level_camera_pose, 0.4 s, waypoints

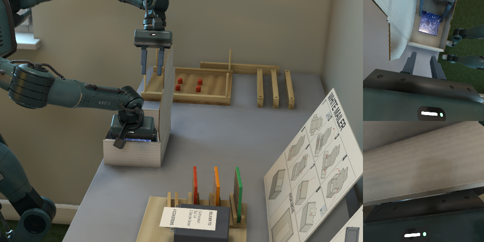R -113 757 1548, 6 87 49, -99 0 11, 94. L -78 593 1738, -5 91 -41, -99 0 10, 36. Base. Camera 1575, 1 40 92, 100 -2 0
R472689637506587549401500511094 L480648685495591459401500510036 B500500500

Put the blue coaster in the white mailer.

R472690637506587548401501511104 L481648685
